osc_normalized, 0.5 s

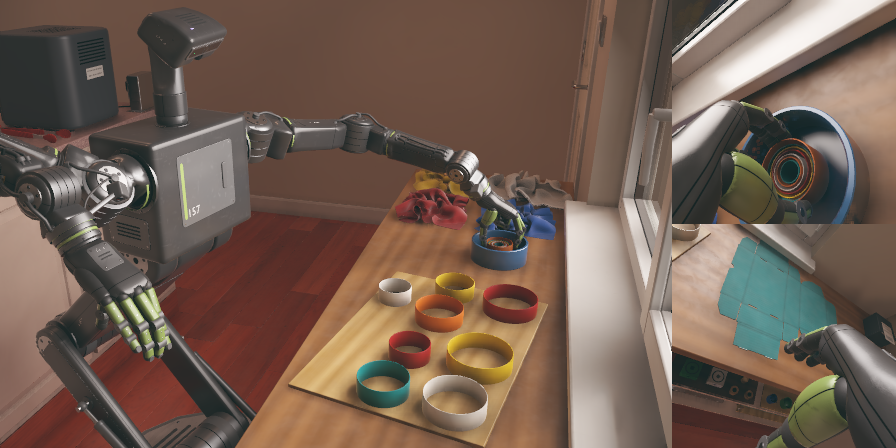R 300 -411 236, 0 0 -100, 100 0 0, 96, tips 15 -12 123, 21 106 124, 4 106 125, -13 107 122, -28 104 102. L 543 568 46, 0 0 -100, -87 -49 0, 60, tips 15 -9 125, 24 -84 126, 6 -84 126, -10 -43 56, -22 -42 51. Base. Camera 949 -957 728, -46 80 -38, 87 50 -1

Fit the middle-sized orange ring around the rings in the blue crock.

[0.000, 0.000, 0.000, 0.000, 0.000, 0.000, -1.00, 0.000, 0.000, 0.000, 0.000, 0.000, 0.000, 0.000, 0.000, 0.000, 0.000, 0.000, 0.000, 0.000, 0.000, 0.000, 0.002, -0.005, -0.031, 0.000, 0.000, 0.000, -0.29, -0.002, 0.083, 0.004, 0.000, -0.050, 0.001, 0.001, -0.051, 0.010, 0.000, 0.000, 0.000, 0.000, 0.000, 0.000, 0.000, 0.000, 0.000]
